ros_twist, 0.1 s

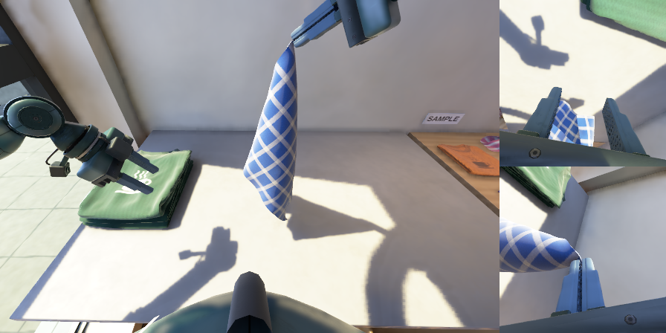R 492 -86 1292, 58 57 -57, 41 40 82, 2. L 432 236 1020, 18 -49 -85, 98 10 15, 50. Base. Head 0 41. Camera 113 0 1339, 75 0 -66, 0 -100 0

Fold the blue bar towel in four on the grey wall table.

right_twist: {linear: {x: 0.000, y: 0.000, z: 0.000}, angular: {x: 0.00, y: 0.00, z: 0.00}}
right_gripper: {position: 0.000}
left_twist: {linear: {x: 0.000, y: 0.000, z: 0.000}, angular: {x: 0.00, y: 0.00, z: 0.00}}
left_gripper: {position: 0.050}
cmd_vel: {linear: {x: 0.000, y: 0.000}, angular: {z: 0.00}}
head: {pan: 0.00, tilt: 0.00}
